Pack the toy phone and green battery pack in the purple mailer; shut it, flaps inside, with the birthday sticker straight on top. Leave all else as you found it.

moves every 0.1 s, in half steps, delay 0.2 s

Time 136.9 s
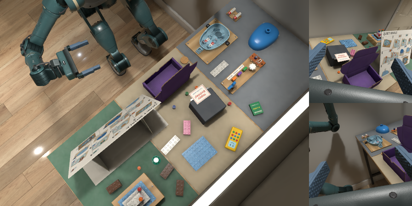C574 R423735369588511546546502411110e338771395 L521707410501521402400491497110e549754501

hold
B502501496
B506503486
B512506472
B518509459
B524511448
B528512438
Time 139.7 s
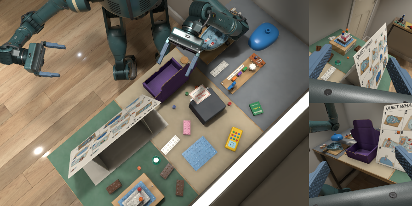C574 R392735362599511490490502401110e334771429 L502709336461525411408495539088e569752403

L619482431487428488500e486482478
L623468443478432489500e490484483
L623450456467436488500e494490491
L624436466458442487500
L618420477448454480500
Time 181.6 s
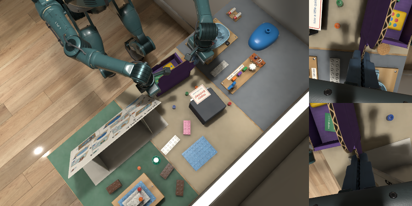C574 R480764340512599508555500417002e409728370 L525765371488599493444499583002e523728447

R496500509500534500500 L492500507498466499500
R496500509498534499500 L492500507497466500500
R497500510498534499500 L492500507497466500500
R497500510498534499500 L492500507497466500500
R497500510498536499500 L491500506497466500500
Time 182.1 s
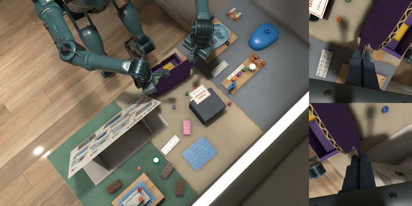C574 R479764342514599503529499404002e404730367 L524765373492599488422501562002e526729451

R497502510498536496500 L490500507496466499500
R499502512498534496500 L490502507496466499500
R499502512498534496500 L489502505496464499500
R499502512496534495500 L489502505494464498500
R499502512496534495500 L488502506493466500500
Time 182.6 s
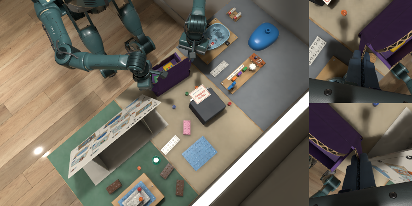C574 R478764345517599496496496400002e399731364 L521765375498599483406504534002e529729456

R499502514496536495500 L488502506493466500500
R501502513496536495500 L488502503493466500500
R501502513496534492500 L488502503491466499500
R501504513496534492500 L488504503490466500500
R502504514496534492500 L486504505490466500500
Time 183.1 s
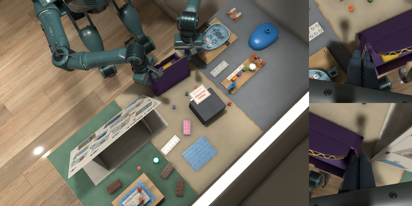C574 R478765349519597486464494407002e396733363 L518766376506597477400507501002e530730459

R502504514495534489500 L488504503490466500500
R502504514495532489500 L488504503487468501500
R503504512495532489500 L488504503487468501500
R503506512495534489500 L488506503487466501500
R503506512495534486500e502516501 L486506502487466501500e502506501
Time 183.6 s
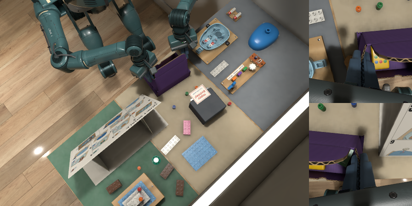C574 R478766352522594475436494424002e394735362 L515767378515594471405506469002e532731462

R503506512495532486500 L486506502484468501500e502500504
R501510513489526485500 L488510506482476497500
R494516515480512483500 L487516511475488490500
R491518516474504481500 L488518513472496484500
R491520516473500480500 L489520515471500482500
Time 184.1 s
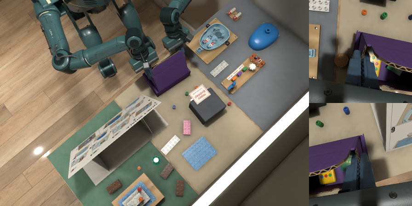C574 R478768355526588461417500445002e393738362 L512769379527588461417500444002e533732464

R492522514471500482500 L489522515473500480500
R492522514471500482500 L491524513471500482500
R493524512471500482500 L492524511471502482500
R495524511471500482500 L492526511474502481500
R496520509478498486500 L492520507481500486500
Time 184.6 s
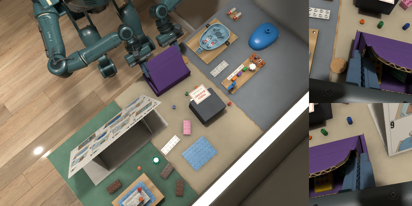C574 R475773360541568439416501445002e386744360 L509774383542567439418499443002e536738471

R499510504489498495500 L495510504492500494500
L497504500498502499500
hold
hold
L498502499502502501534
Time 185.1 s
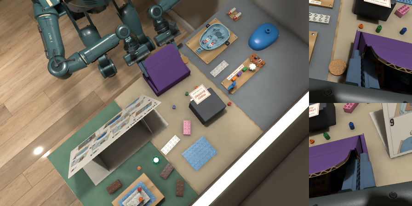C574 R474776361546556431417501445002e384749360 L508777384547555431418499443002e536744474

hold
R501500498
hold
R500500497500502500500
hold
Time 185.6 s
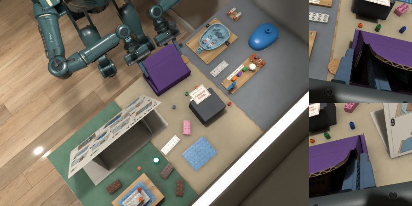C574 R474776361547556432417501444002e385748360 L508777384546556431417499444029e536744474

hold
hold
L498496503500502500500
L493492510502508501500
L487484521506516502500e510478530
L483476530508524503500
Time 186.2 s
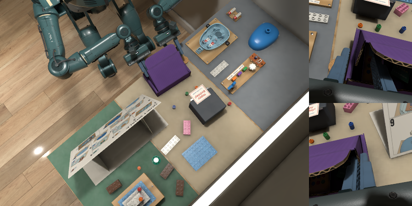C574 R474776361546556431417501445002e385748360 L508777384546556431417499444036e536743474

L493476537508530503500
L515482541510534503500
L527486534508536503464
L525484520505536504500
L520480507502534501500
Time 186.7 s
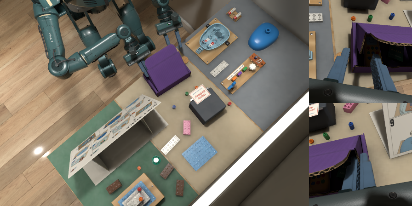C574 R474776361546556431417501445002e385748360 L507772393528562427406501465036e539737491

L516476495497534500500
L513476489496536499500
L511474488496536499500
L511474488496536499500
L510476490496536499500
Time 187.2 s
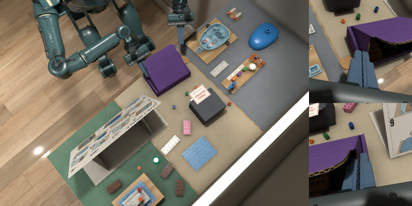C574 R474776361546556431417501445002e385748360 L512766394501563422400500498000e538735507

L510478490496536499500
L508480486496536502500
Re500500500 L499490477496536502500e504500471
L489504467496536502500
L482512460496534502500
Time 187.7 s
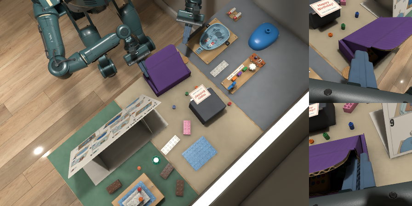C574 R474776361546556431417501445002e385748360 L515760391474559424405500531000e538734507

L479518458495534504500
L477518456495536504500
L479518458495536504500
L480516456493534502500
L482516457493534502500
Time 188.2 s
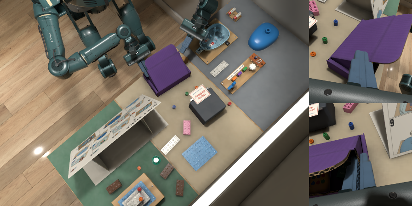C574 R474776361546556431416501445002e385748360 L510762380448555434421499561000e539738491

L477518464496530502500
L470522473498522503500
L469522482499514502500
L471522492
L478516499
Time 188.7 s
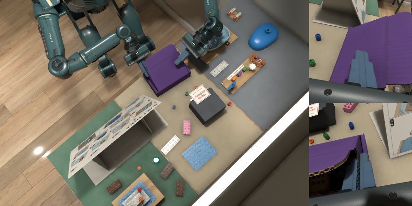C574 R474776361546556431417501445002e385748360 L504767370429550450442499581000e535744472

hold
L493508500500500500500
hold
hold
R502500501500498500534 L494512501
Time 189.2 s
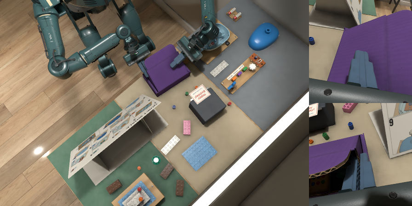C574 R474776361546556431416501445002e385749360 L500770369428550451444500583000e534746470

L494516501
L496518499
R502498501 L498512499
R497494508502494501500 L500510500
R489488515503488502500
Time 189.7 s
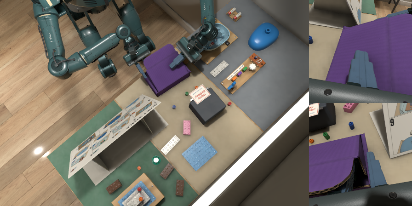C574 R474776361546556431417501445027e384749360 L499772369428550451444500583000e534747470

R482478524504480505500
R477472535504472508520
R471462543503466510500e458466489 L498514503
R467456548502466511500e457458488 L494522508
R465452551499466512500 L493530512
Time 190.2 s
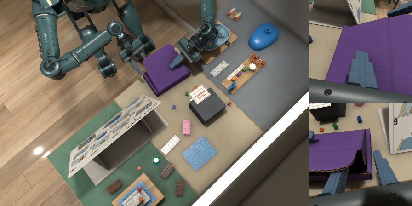C574 R470771368555560442428499431046e379746358 L499772369428549451444500583000e534747470

R467452552496466512500 L492536514e503506512
R481462543492470514500 L493534512
R502474531485472514500 L497524508
R519484521479474512500 L506510495
R529490514476478512500 L515496479
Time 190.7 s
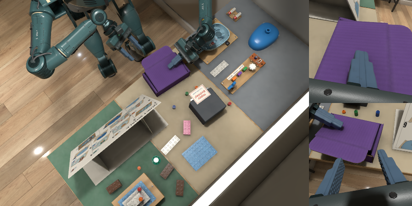C574 R462759381563565457453488412056e370735356 L497779372428549451444500583000e535749473

R533492512475478511500 L524484463
R535492510475478511500 L533482455
R533492509475478511500 L540490445
R532492511475478511500 L542502442
R533492512475478511500 L535518451
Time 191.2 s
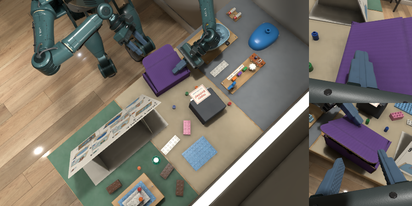C574 R471756385566562457476463410056e378729358 L504777363428550451444500583000e532749466

R533492512475478511500 L525532466
R533492512473478510500 L515544483
R533492512473478510500 L504546498
R533492512475476511500 L498536506
R533492512475476511500e522472514 L495524511
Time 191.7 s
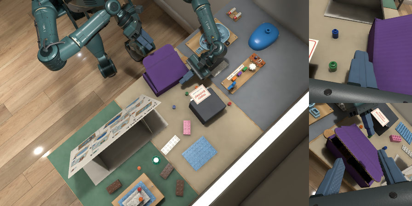C574 R480754388568558456499440420056e387723360 L510784354428550452444500583000e523750450

R533492512475478511500 L492510511
R532492514475478511500 L491504513
R532492511475480511500
R530492510476480510500 L498500503
R523494509483484507500
